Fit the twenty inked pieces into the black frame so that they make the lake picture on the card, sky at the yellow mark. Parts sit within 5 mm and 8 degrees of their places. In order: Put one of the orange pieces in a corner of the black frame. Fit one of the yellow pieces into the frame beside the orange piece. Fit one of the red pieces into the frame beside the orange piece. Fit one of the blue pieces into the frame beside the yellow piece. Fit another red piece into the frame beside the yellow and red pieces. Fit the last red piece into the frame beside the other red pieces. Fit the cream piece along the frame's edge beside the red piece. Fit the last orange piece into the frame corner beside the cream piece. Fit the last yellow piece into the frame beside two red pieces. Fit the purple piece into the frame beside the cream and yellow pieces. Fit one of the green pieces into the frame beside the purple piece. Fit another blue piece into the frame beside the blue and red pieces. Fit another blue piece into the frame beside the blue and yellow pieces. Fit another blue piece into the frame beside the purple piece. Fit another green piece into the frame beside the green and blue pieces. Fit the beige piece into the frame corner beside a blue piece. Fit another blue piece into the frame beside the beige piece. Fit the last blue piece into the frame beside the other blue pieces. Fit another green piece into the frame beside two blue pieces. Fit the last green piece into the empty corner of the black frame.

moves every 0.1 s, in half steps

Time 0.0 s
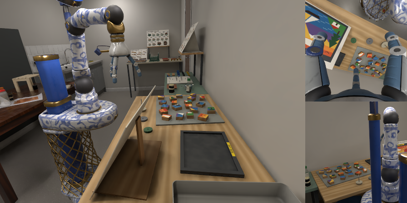C521 R464535436501600500522500598142t500418647i571541647m429541647e401475487

hold
B500497501
B498491503
B497483506
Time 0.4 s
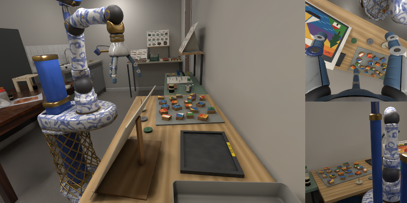C521 R464535434501600500521500598142t500418647i571541647m429541647e400475485

B496474510
B494467513
B493461514
B493457515
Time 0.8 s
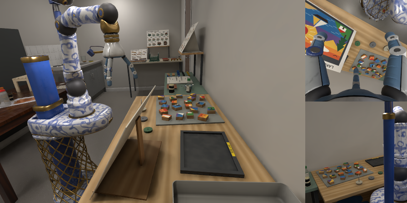C521 R460535423501600500517500599142t500418647i571541647m429541647e395475473

B493454517
B492453517
B492455516
B493458515
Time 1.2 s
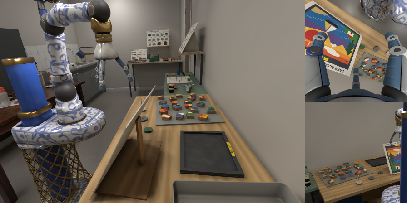C521 R457535408501600500512500599142t500418647i571541647m429541647e389475455

B494462514
B495468512
B496476509
B497485506
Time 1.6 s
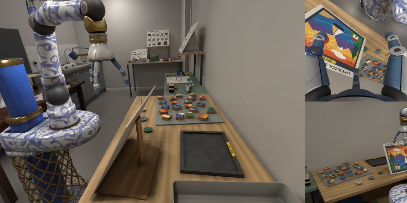C521 R455535399501600500509500600142t500418647i571541647m429541647e386475442

B499493502
hold
hold
hold
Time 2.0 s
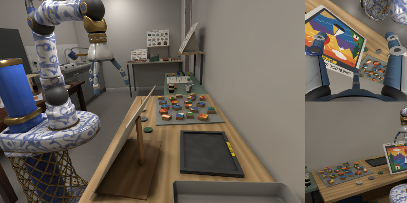C521 R455535398501600500508500600142t500418647i571541647m429541647e385475440

hold
hold
hold
R500492500e500492500
R500476500e500476500
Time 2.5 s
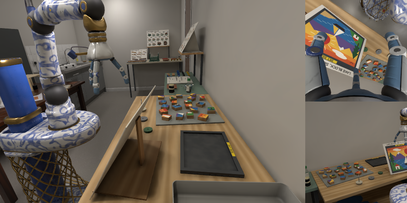C521 R455534398501600500509500600142t500418647i571541647m429541647e385475440

R500460500e500462500
R500452500e500458500
R500450500e500460500
R500456500e500462500
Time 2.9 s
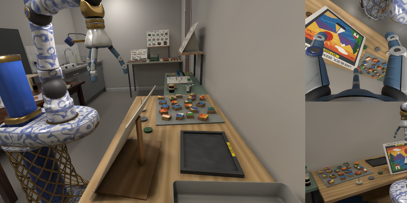C521 R455523398501600500509500600142t500418647i571541647m429541647e385466440

R500460500e500462500
R500464500e500460500
R500474500e500460500
hold
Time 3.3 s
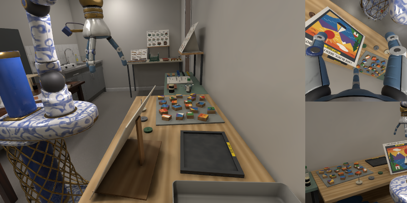C521 R455516398501600500509500600142t500418647i571541647m429541647e386457440

hold
R500500500
hold
hold
R502496506500502500500t500504500i497498500m503498500
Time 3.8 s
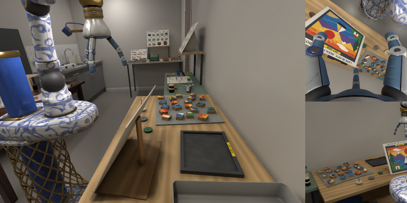C521 R455517398501600500509500600142t500418647i571541647m429541647e386457440

R504494513500504500500t500509500i492495500m508495500
R509500524500508500500t500512500i490494500m510494500
R517510537502510499500t500510500i491495500m509495500
R525520549501510498500t500507500i491495500m509495500
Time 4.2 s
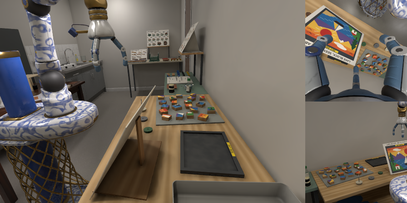C521 R458518405501600500515499599121t500432647i559534647m441534647e385457441

R532528559501510498500t500505500i491495500m509495500
R541538569501512498500t500505500i491495500m509495500
R549548575502512499500t500506500i491495500m509495500
R558554577502510499500t500507500i491495500m509495500
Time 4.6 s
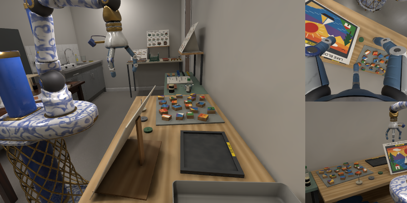C521 R468527421502600501524499597100t500439647i548528647m452528647e388457442

R564558575501510498500t500508500i491495500m509495500
R567560572501510496500t500508500i490494500m510494500
R569562569501510496500t500508500i491495500m509495500
R573562562501512498500t500508500i496498500m504498500
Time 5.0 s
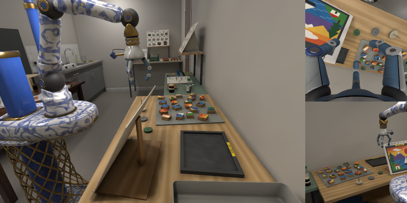C521 R483541436503600501532498595077t500449647i538522647m462522647e400461439

R578564558501512498500t500508500i497498500m503498500
R579566554501510496500t500501499
R582566551501510496500t500505499i490494498m510494498
R584566544503512495500t500502500i499500500m501500500
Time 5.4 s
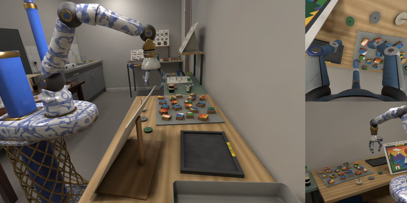C521 R501556448504600501540497592064t500455646i532519646m468519646e419470438

R586568537501512496500t500505500i501501500m499501500
R587568534501512496500
R588568530501512496500t500503500
R588568522501512496500
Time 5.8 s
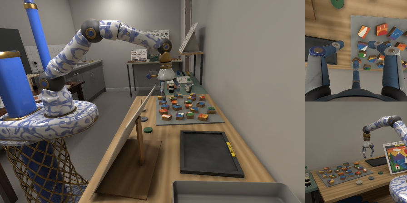C521 R521571456505600502548496588066t500458646i535521647m465521647e438486442

R584566517501510496500
R576558511501510496500
R564550506501512496500
R550542500499510496500
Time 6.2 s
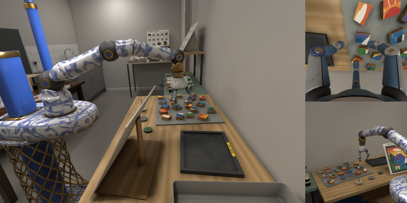C521 R536583459506600502555495584066t500459646i535521647m465521647e451508447

R537534497499508496500
R522524498
R512516498
hold
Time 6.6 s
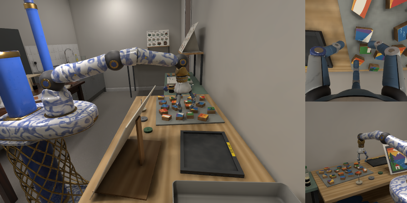C521 R540588459507600501557495582066t500459646i535521647m465521647e455519450

hold
hold
hold
R500500500500502500500
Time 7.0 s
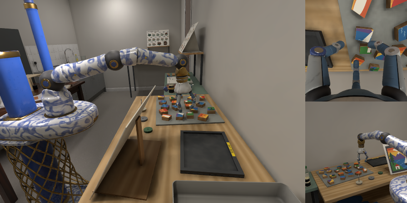C521 R540588459508600501557495582066t500459646i535521647m465521647e455519450

hold
B502500500
B508500500
B517500500
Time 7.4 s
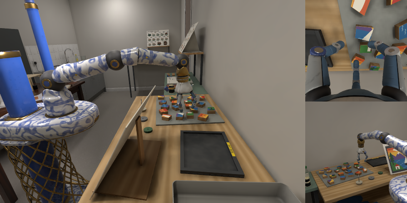C521 R543588459508600501557495582066t500459646i535521647m465521647e457519450

B524501500
B529501501
B533501501
B533501500
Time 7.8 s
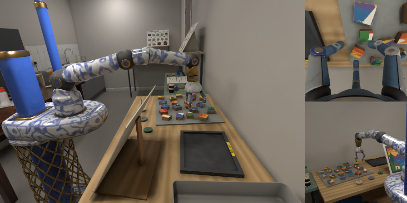C521 R556588458508600501557495582066t500459646i535521647m465521647e469519449

B531501500
B527501501
B520501501
B511501500
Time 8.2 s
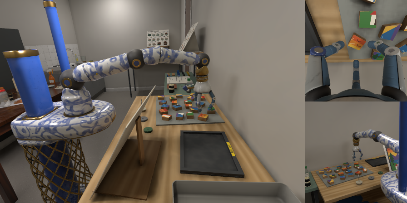C521 R567588458507600501557495582066t500459646i535521647m465521647e481519449

hold
hold
hold
hold
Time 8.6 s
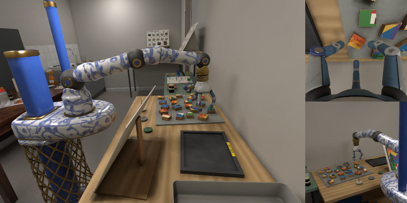C521 R567588458508600501557495582066t500459646i535521647m465521647e482519449

R502538499
R503570497499500498500
R503566497
R501540498t500503500i498498500m502498500
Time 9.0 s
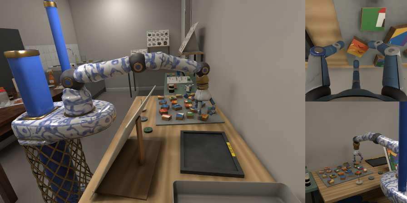C521 R568600458508600501557495582066t500459646i535521647m465521647e483524449

R500524500t500508500i493496500m507496500
R501514502t500512500i490494500m510494500
R500508500t500502499i496498499m504498499
Rt500504499i493496498m507496498
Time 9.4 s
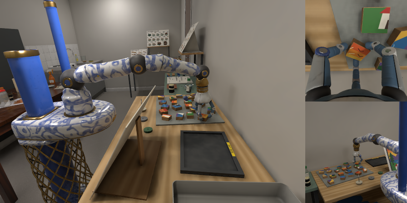C521 R568603458508600501557494582052t500467646i530517647m470517647e483526449

Rt500503498i492496497m508496497
Rt500506499i491495498m509495498
hold
Rt500502500
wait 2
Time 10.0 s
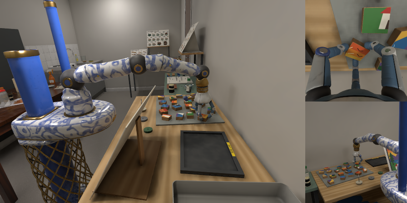C521 R568603458508600501557494582047t500471645i529515646m471514646e483526449

R500490500
R500482500
R500474500m509498497
R499468496i491498497
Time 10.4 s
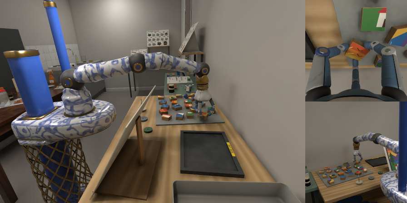C521 R568599457509600501557494582047t500471645i529514646m471514646e483524449

R494468479500512500500
R486472458500528500500m508498498
R478476440501542502500i491498498
R474482426501554502500
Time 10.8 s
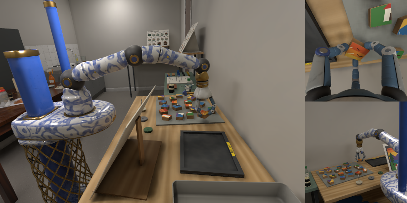C521 R564593447508600499576494565047t500471645i529514646m471514646e480515444

R474488420500562500500
R471490415501566502500
R470492413501566502500
R471494415500566500500
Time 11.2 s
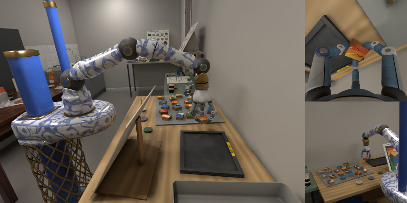C521 R558591428507600496598494520047t500471645i529514646m471514646e476507437

R473496416500566500500
R474498418501566502500
R477502428499566502500
R480504439498564501500m509499498
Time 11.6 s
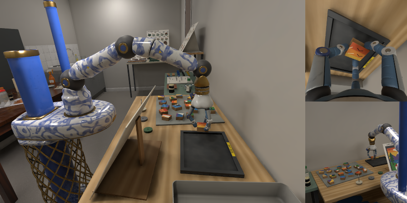C521 R552591410504600493595494469047t500471645i529514646m471514646e474505431

R484508455498554501500
R488510466500540500500
R494508479500526500500m508498498
R497508488500514500500
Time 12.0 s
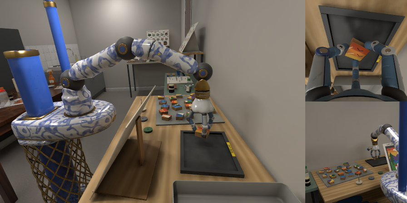C521 R550593404502600493583494444047t500471645i529514646m471515646e474506429

Rt500502499
hold
hold
R496508499500500500500i490499497
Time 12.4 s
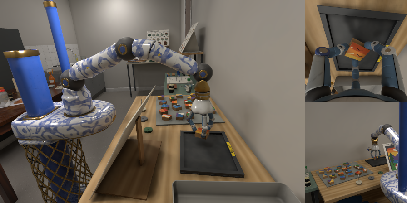C521 R550594404502600493582494443047t500471645i529515646m471515646e475506429

R493516498500502500500
R495524497
R496530499i491498498m509498498
R498528501
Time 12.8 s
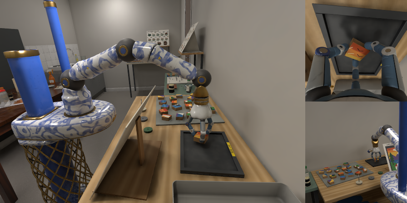C521 R549600403502600493582494443047t500471645i529515646m471515646e475508429

R500520500
R500514500
R500510500i493498499m507499499
Rt500501500i498499500m502500500
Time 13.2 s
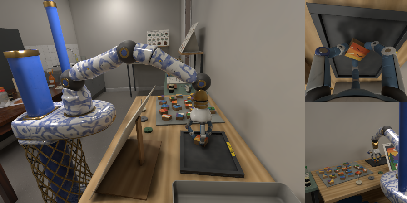C521 R549603403502600493582494443047t500471645i529515647m471515646e476510429

R500498500t500499500i501500500m499500500
Rt500498500i501501500m499500500
Rt500497500i501501500m499501500
Rt500497500i502502500m498501500
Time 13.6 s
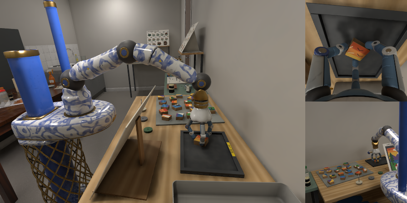C521 R549603403502600493582494443051t500469645i531516647m469515647e476510429

Rt500494501i504503500m496503500
Rt500493501i504504500m496504500
Rt500493501
Rm499503500
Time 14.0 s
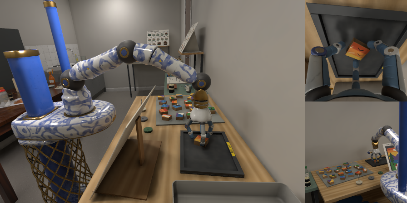C521 R549603403502600493582494443063t500461646i535520647m465519647e476509429

hold
R500498500t500499500
R500494500
R500486500
R498480499
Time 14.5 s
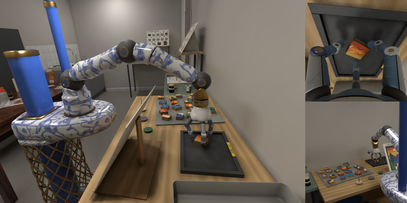C521 R549601403502600493582494443065t500460646i535520647m465520647e475509429

R498476499502500499500t500497500i502501500m498501500
R500480500506492492500
R501486502510482485500i502501500m498501500
R501486504517472478500
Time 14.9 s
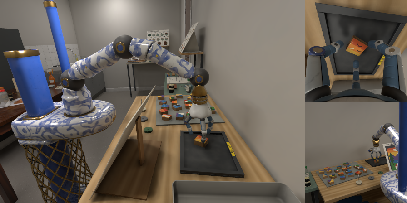C521 R549597403508600497585491448069t500457646i537521647m464521647e472503426

R506482505526464474500
R507482502531458472500
R506484500533458471500
R504486501531464476500
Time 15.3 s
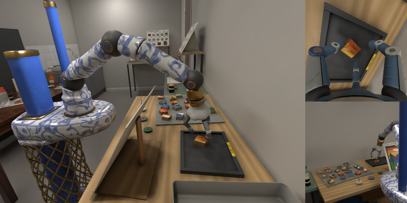C521 R551594405525594522594482472070t500457646i537521647m463521647e464501411

R504490501524472482500
R504494501517482489500
R502496499511490495500
R500498500
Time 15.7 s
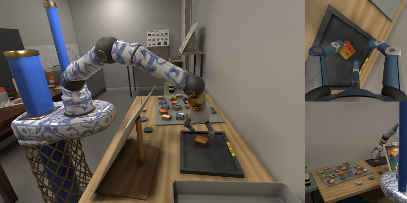C521 R552592405528588538596476484070t500457646i537521647m463521647e462506403

hold
hold
hold
R501516498
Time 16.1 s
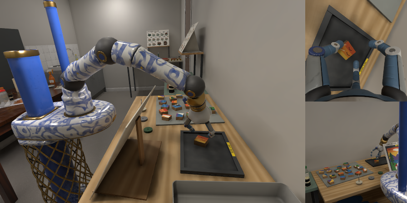C521 R552593405528588539596476484070t500457646i537521647m463521647e462506403

R501532496
R501536498
R500532500t500502500i497499500m502498500
R498524501t500508500i495498500m504497500
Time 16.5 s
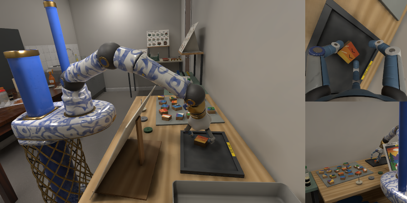C521 R552600405528588539596476484068t500458646i536521647m464521647e464511402

R500516500t500510500m504497500
R500508500t500505500i495497500m505498500
Rt500504500i495497500m505498500
Rt500501500i498499500m502499500
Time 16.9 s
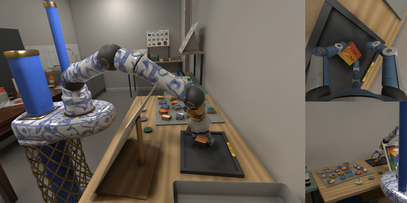C521 R552602405528588539596476484056t500465647i530518647m468519647e464512402

Rt500505499i495497498m505496498
Rt500507498i493496497m508494497
hold
Rt500508498i495497499m507493498
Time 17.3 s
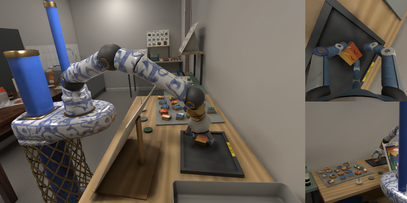C521 R552602405528588539596476484049t500466646i524514644m470520646e464512402

Rm506492498
R500496500i499499500m506491498
R500488500
R500478500
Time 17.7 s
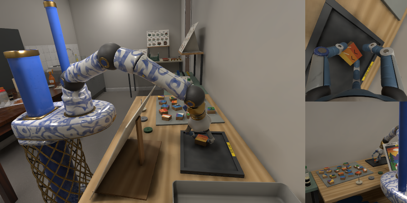C521 R552600405528588539596476484047t500467646i522513644m470520646e464511402

R500470500
R501466496
R509468474500512500500
R517474451501528502500
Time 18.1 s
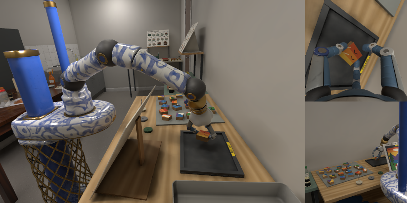C521 R553593401531588537595476478047t500467646i522513644m470520646e463508402

R526482432501546502500
R532490418501558502500t500506499m506490498
R532494411501566502500
R534496409499570502500
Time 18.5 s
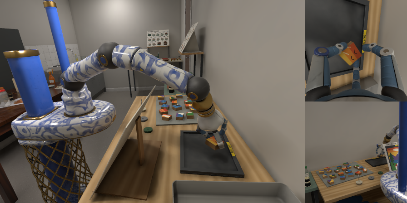C521 R560591382542588521576479438048t500466647i522513644m469518646e464510402

R531500420499572502500
R526504434501570502500i501501500m505492498
R520506446500560500500t500506498
R515508460498546501500i502501501
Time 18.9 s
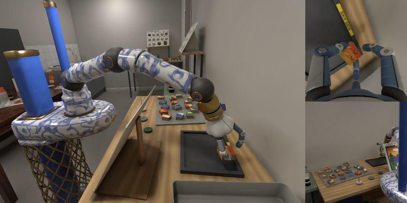C521 R566591368546589501539480410049t500466647i523513644m468518646e468515406

R512508476498530501500
R507510488498516501500t500507498i499500500m506492498
Rt500508498i498499499
Rm507491498
